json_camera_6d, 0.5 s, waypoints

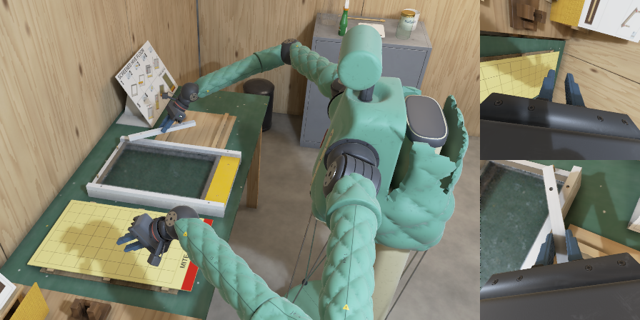R -349 -144 2016, -62 75 23, -41 -57 71, 21. L -313 230 1214, -81 34 47, -55 -72 -42, 20. Base. Camera 1244, 2 -78 -62
{"right": {"position": [-0.349, -0.144, 2.016], "rotation": [-0.663, -0.350, -0.661, -0.412, -0.567, 0.713], "gripper": 0.021}, "left": {"position": [-0.313, 0.230, 1.214], "rotation": [-0.193, 0.605, -0.772, -0.552, -0.718, -0.424], "gripper": 0.020}, "base": [0.000, 0.000, 0.000]}

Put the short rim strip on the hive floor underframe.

{"right": {"position": [-0.474, -0.084, 1.933], "rotation": [-0.370, -0.141, -0.918, -0.856, -0.333, 0.396], "gripper": 0.010}, "left": {"position": [-0.313, 0.230, 1.214], "rotation": [-0.194, 0.606, -0.771, -0.552, -0.717, -0.425], "gripper": 0.020}, "base": [0.000, 0.000, 0.000]}
